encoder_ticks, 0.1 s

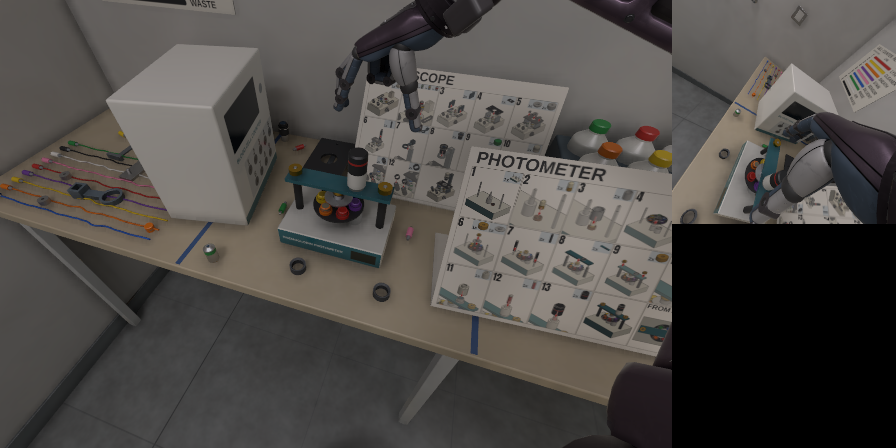R joints 121 55 -91 106 109 -71 9, 465 -140 371, 0 0 -100, 70 71 0, 81, tips 13 -11 103, 20 89 104, 5 89 105, -8 33 56, -18 32 51. Torso joints 645. Base. Head -12 48. Camera 127 -18 565, 66 -14 -74, -21 -98 0
3422,2676,1010,3251,3283,1237,2149,81,13,-11,103,20,89,104,5,89,105,-8,33,56,-18,32,51,645,0,0,2048,1912,2593

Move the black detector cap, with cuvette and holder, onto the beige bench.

3421,2676,1009,3250,3283,1237,2148,81,13,-10,103,20,89,104,5,89,105,-9,34,55,-17,32,50,645,32,55,1984,1913,2593
